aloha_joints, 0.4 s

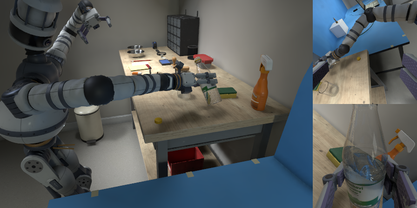R joints 117 31 64 78 12 29 63, 708 -150 1024, 96 20 -17, 26 -75 60, 59. L joints 161 66 80 117 -27 -55 133, 270 81 1220, 20 -88 -44, -90 1 -43, 120. Torso joints 428. Camera 317 -929 1352, 18 87 -45, 98 -22 -3
[2.812, 1.149, 1.393, 2.050, -0.466, -0.959, 2.314, 1.00, 2.040, 0.549, 1.124, 1.359, 0.210, 0.510, 1.102, 0.50, 0.428]

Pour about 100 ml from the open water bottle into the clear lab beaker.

[2.811, 1.150, 1.392, 2.052, -0.466, -0.958, 2.314, 1.00, 2.062, 0.486, 1.037, 1.394, 0.107, 0.642, 0.987, 0.42, 0.428]
